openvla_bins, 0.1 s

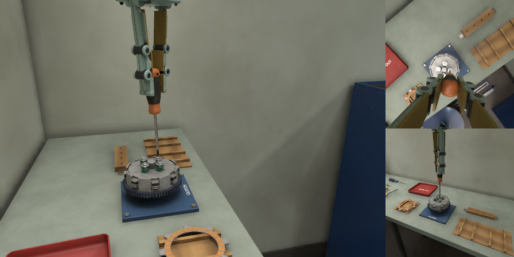R -87 -100 671, 0 95 32, 52 -27 81, 31. Base. Camera 395, 0 -95 -32

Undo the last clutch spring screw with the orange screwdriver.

128 128 128 128 159 138 31 128 128 128
